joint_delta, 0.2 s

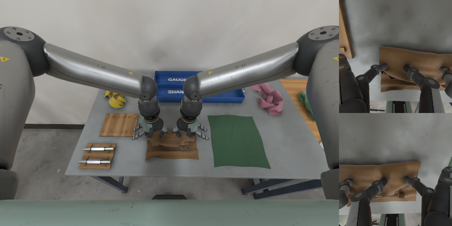R joints 97 18 -122 108 -59 -3 -93, 448 -75 37, 0 2 -100, 0 -100 -2, 36, tips 0 -27 145, 23 101 131, 0 26 147, -23 101 131. L joints 97 18 -122 107 -58 -2 -94, 449 69 34, 0 -2 -100, -1 -100 2, 36, tips 0 27 145, 23 -103 129, 0 -26 146, -23 -101 131. Torso joints 812. Base. Head 0 54. Camera 129 0 669, 58 0 -81, 0 -100 0

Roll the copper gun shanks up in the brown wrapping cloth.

R496501500525496485520501t500500501i500503498m500500500r500502498 L498502501527496485521501t500500499i500500500m500499500r500498498 B500500500 E499500
